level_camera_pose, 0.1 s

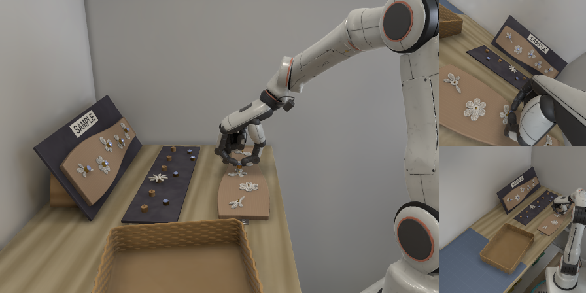R 50 444 1032, -2 100 0, -100 -2 8, 0, tips 24 51 155, 26 79 157, 9 64 89, -14 61 80, -31 59 72. Base. Camera 482, 0 35 94, 100 1 0
R512611508498600500400498508000t500500500i500500500m500500500r500500500l500500500 B500500500

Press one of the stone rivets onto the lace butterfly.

R512612508498600500400498508001t501507497i501494497l501500500
